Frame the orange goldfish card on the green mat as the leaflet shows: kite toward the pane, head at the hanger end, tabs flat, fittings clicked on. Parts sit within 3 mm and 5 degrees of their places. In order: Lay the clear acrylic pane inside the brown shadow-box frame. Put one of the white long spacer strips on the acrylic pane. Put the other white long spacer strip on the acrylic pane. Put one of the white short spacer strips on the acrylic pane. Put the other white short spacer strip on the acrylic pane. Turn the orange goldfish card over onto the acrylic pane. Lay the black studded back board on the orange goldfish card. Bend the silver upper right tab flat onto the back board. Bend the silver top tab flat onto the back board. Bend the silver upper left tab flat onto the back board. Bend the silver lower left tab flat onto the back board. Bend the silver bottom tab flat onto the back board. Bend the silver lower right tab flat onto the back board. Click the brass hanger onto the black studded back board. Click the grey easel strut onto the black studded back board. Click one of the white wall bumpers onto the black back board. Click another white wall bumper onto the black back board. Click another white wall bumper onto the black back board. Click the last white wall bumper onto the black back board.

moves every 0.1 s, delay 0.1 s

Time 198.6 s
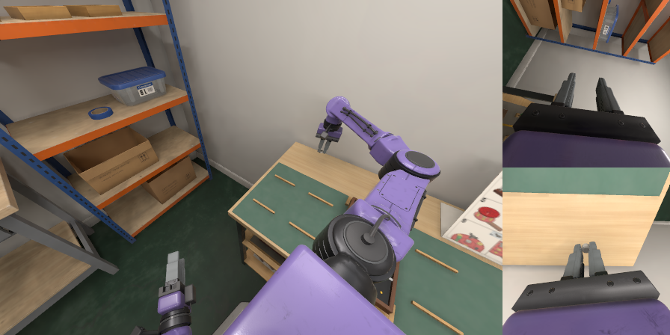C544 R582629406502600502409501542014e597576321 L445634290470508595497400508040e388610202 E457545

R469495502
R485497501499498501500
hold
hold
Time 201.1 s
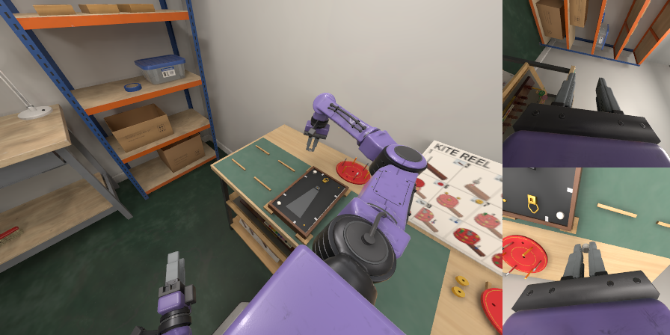C544 R571627407500600500408500539014e595576324 L445634291470508595497400508040e391610199 E457545

B432499519
B435499520
B439499518
R501500500 B443499517
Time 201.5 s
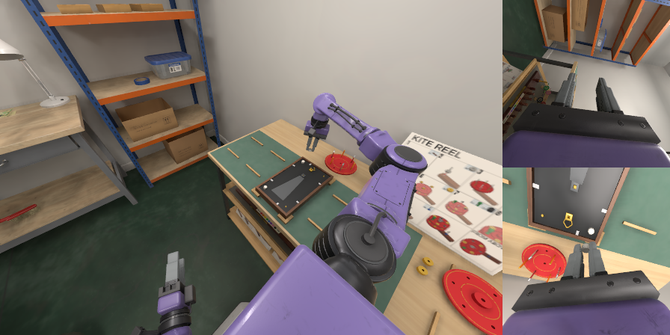C544 R571627407500600500408500539014e594576324 L444634291470508595497400508040e390610199 E457545

B449499515
B455499513
B461499510
B468499508
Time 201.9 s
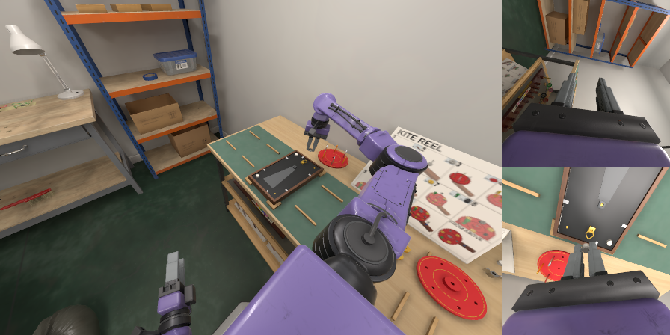C544 R571627407500600500408500539014e593576326 L444634291470508595497400508040e387610203 E457545

R499500501 B476500506
B483500503
B490500502
hold
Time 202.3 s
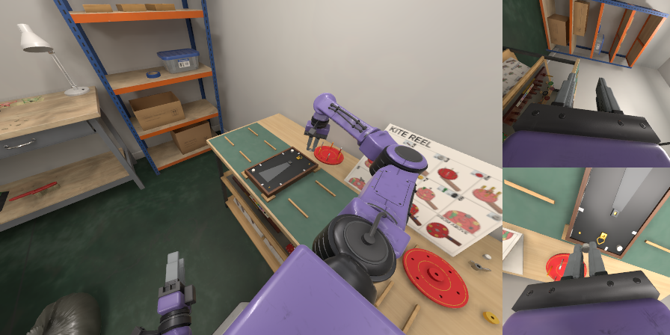C544 R571627407500600500408500539014e593576326 L444634291470508595497400508040e387610203 E457545

hold
hold
hold
hold
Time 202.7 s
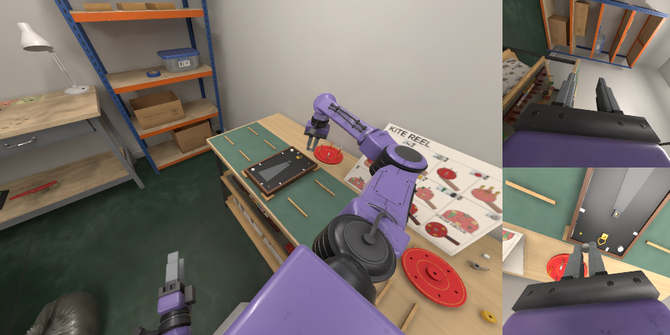C545 R571627407500600500408500539014e593576326 L445634290470508595497400508040e388610202 E457545

R506507494507502497500
R510515490513503494500
R510526490513502495500
R506531493508501497500
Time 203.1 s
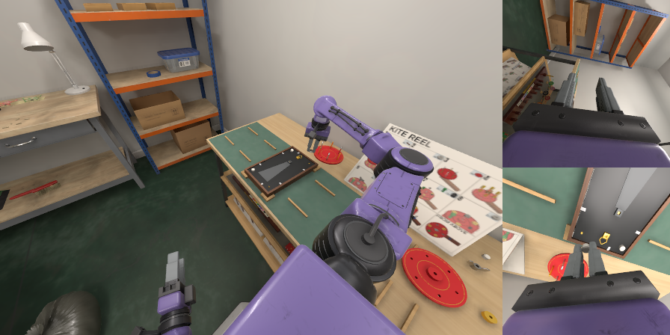C545 R573629406503600506408501540014e597576322 L445634290470508595497400508040e388610202 E457545

R502526497
hold
hold
hold
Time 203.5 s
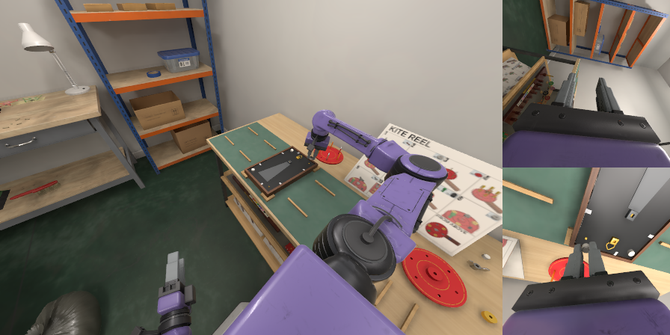C545 R574638404506599513409500541014e600577318 L445634290470508595497400508040e388610202 E457545

hold
hold
hold
hold
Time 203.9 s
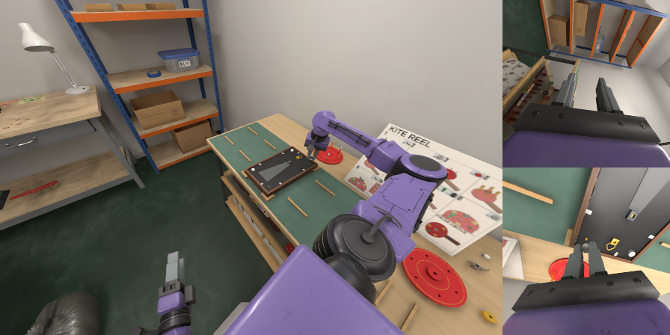C544 R574638404506599513409500541014e600577318 L445634290470508595497400508040e388610202 E457545

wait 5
R501500500
hold
hold
hold
R500508501
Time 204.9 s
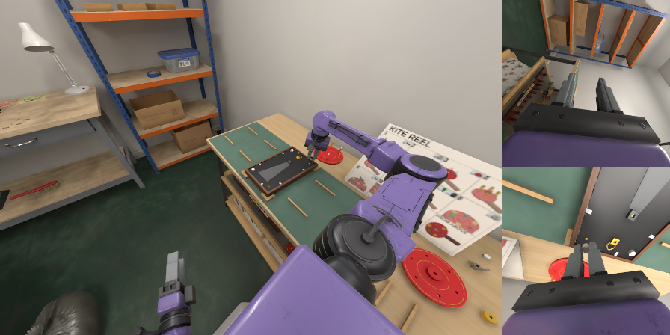C544 R574638404506599513409500541014e600577318 L445634290470508595497400508040e388610202 E457545

R501515501
R501521502
R501520502
R501516501
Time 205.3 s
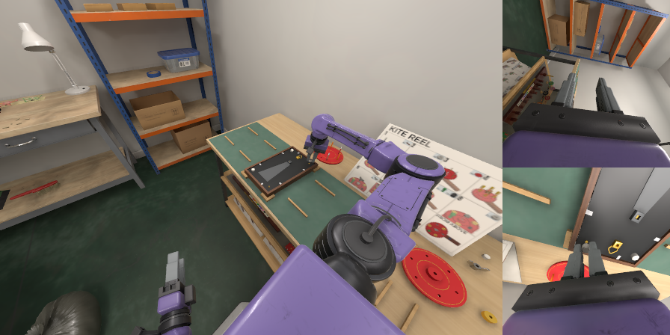C544 R575643405506599513409500541014e599577319 L445634290470508595497400508040e388610202 E457545

R500511501
R500508500
R500507500
hold
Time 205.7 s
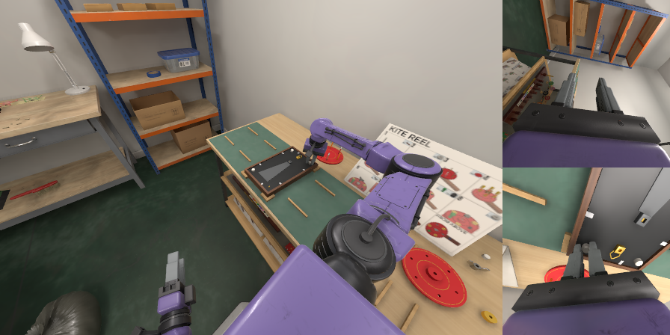C544 R575647405506599513409500541014e598577320 L445634290470508595497400508040e388610202 E457545

R500503500
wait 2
R500501500
R500500500499500500514
R500500500499500500509
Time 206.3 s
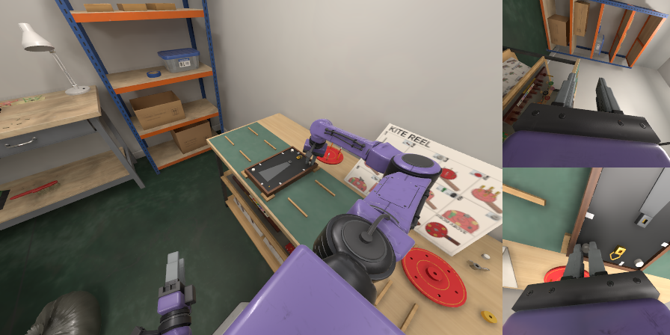C544 R575647405506599513409500541015e598577320 L445634291470508595497400508040e388610202 E457545

hold
hold
R501498499
R501487499
R504473496500500501540
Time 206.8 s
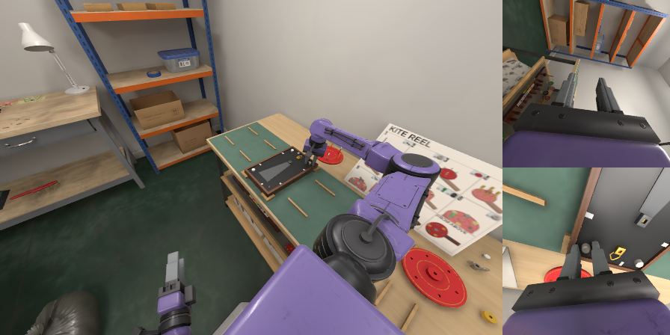C544 R575647405506599512409500541023e598577320 L445634290470508595497400508040e388610202 E457545

R514462486499500501540
R527458474497500502540
R540460462495500502517
R548464455493500503500
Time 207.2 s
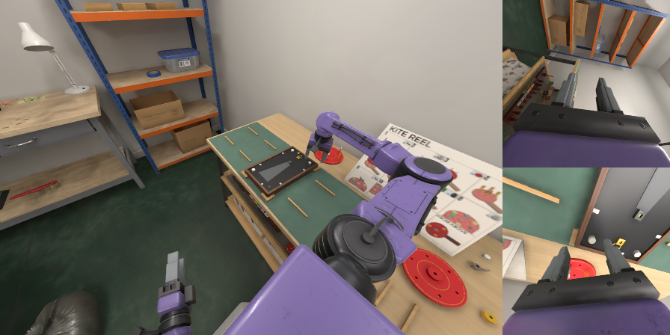C545 R579637401505599512409500541063e602577315 L445634290470508595497400508040e388610202 E457545

R552467451493500503500
R552469451493500503500
R544474458494500502500
R534480467495500501500
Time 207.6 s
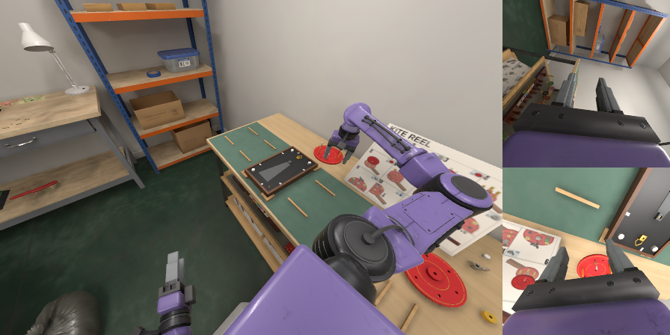C544 R595625386501600505409499541070e609577301 L445634290470508595497400508040e388610202 E457545

R520488480496500501500
hold
hold
hold
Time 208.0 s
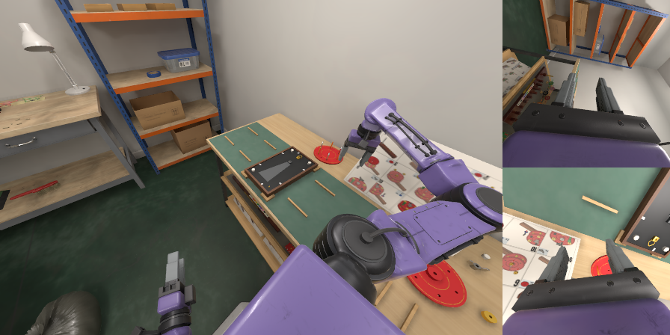C544 R604620377499600501409499541070e611576294 L445634290470508595497400508040e388610202 E457545

R501500500
hold
hold
B500500496
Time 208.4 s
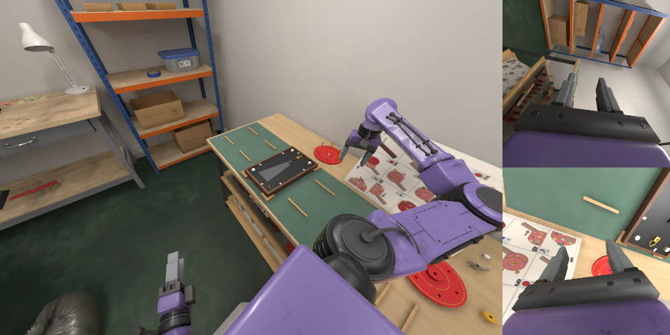C544 R604620377500600500409500541070e611576294 L445634290470508595497400508040e388610202 E457545

B500500487
B500500474
R501500499 B500500460
R502500499 B500500447
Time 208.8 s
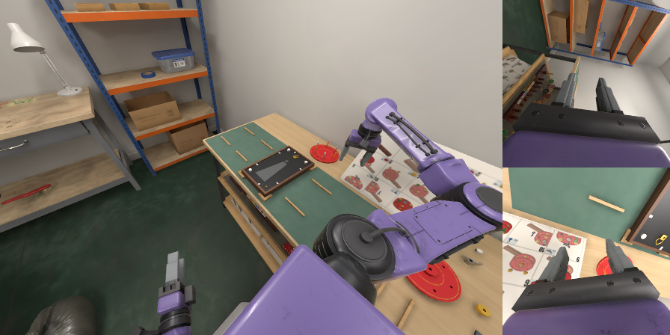C544 R604620377500600500409500541070e612576294 L445634290470508595497400508040e388610202 E457545

L501500501 B500500437
R501500499 B500500430
R501500499 B500500426
B500500423
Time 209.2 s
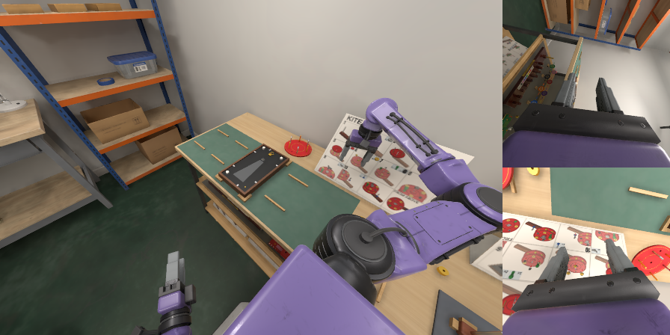C544 R605620377500600500409500541070e611576294 L445634291470508595497400508040e388610202 E457545

B500500423
B500500426
B500500432
B500500440
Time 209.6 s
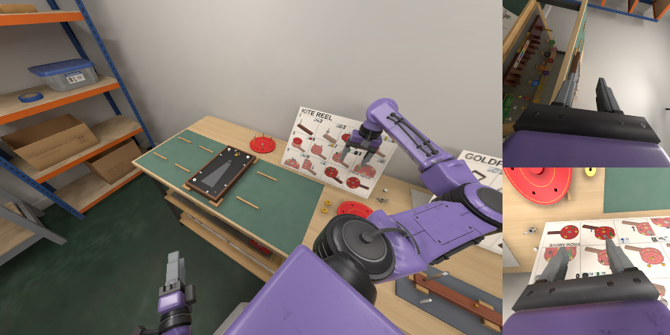C544 R605620377500600500409500541070e613576291 L445634291470508595497400508040e387610206 E457545

B500500451
R499499500 B500500463
R498499500 B500500476
L499500499
